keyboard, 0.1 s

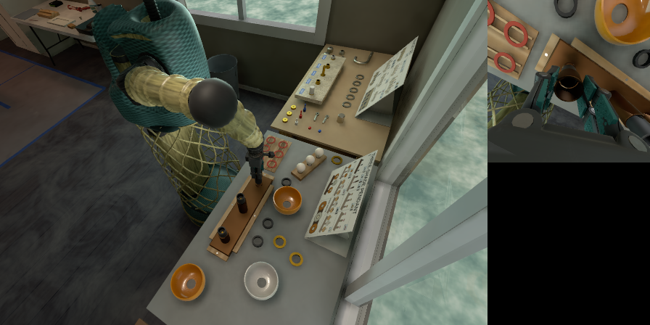R -27 1003 695, 1 100 -1, -24 -1 -97, 43. Base. Camera 1144, -8 80 60, 100 10 0

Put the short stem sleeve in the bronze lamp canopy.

> f6 x10
